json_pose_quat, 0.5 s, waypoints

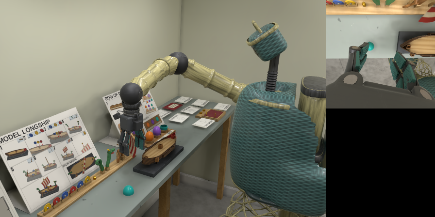R 528 407 175, 0 -1 -100, -37 -93 1, 68. Base. Camera -34 1442 756, 36 -87 -33, -92 -39 2
{"arm": {"position": [0.528, 0.407, 0.175], "rotation": [0.004, 0.982, -0.191, -0.001], "gripper": 0.068}, "base": [0.000, 0.000, 0.000]}

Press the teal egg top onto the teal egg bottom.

{"arm": {"position": [0.517, 0.463, 0.091], "rotation": [0.000, 0.982, -0.191, 0.002]}}
